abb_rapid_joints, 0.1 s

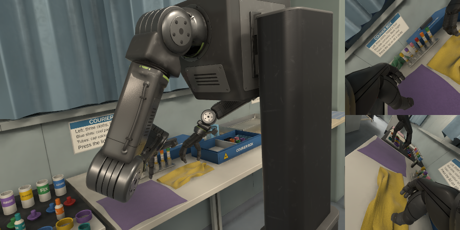R joints 39 52 -79 94 75 -27 -30, 431 -171 62, 0 2 -100, 47 88 2, 47, tips 12 10 104, 18 69 105, 3 69 105, -11 70 102, -23 71 92. L joints 4 30 -50 116 -14 -65 56, 406 86 100, 14 -2 -99, -98 11 -14, 45, tips 12 -11 105, 18 -68 105, 3 -68 105, -10 -69 102, -24 -70 92. Torso joints 883. Base. Camera -352 564 473, 76 -63 -19, -65 -75 -10
T_ROB_R: MoveAbsJ [39.1,52.4,-79.5,94.4,75.5,-27.4,-29.7], vmax, fine, tool0;
T_ROB_R: g_MoveTo 46.9;
T_ROB_R: Set_thumb [12.2,9.9,104.4];
T_ROB_R: Set_index [17.9,69.3,105.3];
T_ROB_R: Set_middle [3.1,69.4,105.2];
T_ROB_R: Set_ring [-11.0,69.5,102.1];
T_ROB_R: Set_little [-22.8,71.5,91.6];
T_ROB_L: MoveAbsJ [4.3,30.5,-50.4,115.8,-13.6,-65.0,55.7], vmax, fine, tool0;
T_ROB_L: g_MoveTo 44.9;
T_ROB_L: Set_thumb [12.1,-10.6,104.5];
T_ROB_L: Set_index [17.7,-68.0,105.4];
T_ROB_L: Set_middle [3.0,-68.1,105.2];
T_ROB_L: Set_ring [-10.3,-68.7,101.8];
T_ROB_L: Set_little [-23.6,-70.1,92.0];
Set_torso [883.0];
Set_base [0.0,0.0,0.0];

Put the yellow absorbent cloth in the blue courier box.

T_ROB_R: MoveAbsJ [41.7,47.7,-80.7,88.6,87.3,-32.7,-48.4], vmax, fine, tool0;
T_ROB_R: g_MoveTo 47.7;
T_ROB_R: Set_thumb [12.2,9.8,104.4];
T_ROB_R: Set_index [17.9,68.8,105.4];
T_ROB_R: Set_middle [3.1,69.7,105.2];
T_ROB_R: Set_ring [-10.9,69.8,102.1];
T_ROB_R: Set_little [-22.6,71.5,91.6];
T_ROB_L: MoveAbsJ [3.4,35.1,-47.9,117.6,-10.6,-63.1,55.9], vmax, fine, tool0;
T_ROB_L: g_MoveTo 45.7;
T_ROB_L: Set_thumb [12.2,-10.3,104.5];
T_ROB_L: Set_index [17.7,-67.9,105.4];
T_ROB_L: Set_middle [3.0,-68.9,105.2];
T_ROB_L: Set_ring [-10.3,-68.9,101.8];
T_ROB_L: Set_little [-23.5,-70.1,92.0];
